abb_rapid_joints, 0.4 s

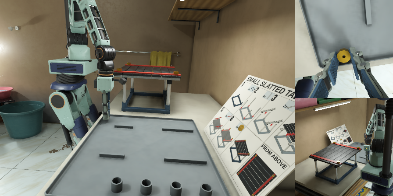R joints 69 47 18 109 -29 28 -36, 297 -379 40, 0 -1 -100, 8 -100 1, 26. Torso joints 418. Base. Camera 506 -1170 362, -2 96 -28, 100 4 5
MoveAbsJ [69.0,46.9,17.6,109.2,-28.6,27.9,-36.0], vmax, fine, tool0;
g_MoveTo 26.0;
Set_torso [417.8];
Set_base [0.0,0.0,0.0];

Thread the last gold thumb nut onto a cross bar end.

MoveAbsJ [73.4,36.9,27.9,111.8,-27.1,38.1,-50.5], vmax, fine, tool0;
g_MoveTo 16.2;
Set_base [0.0,-0.1,0.0];
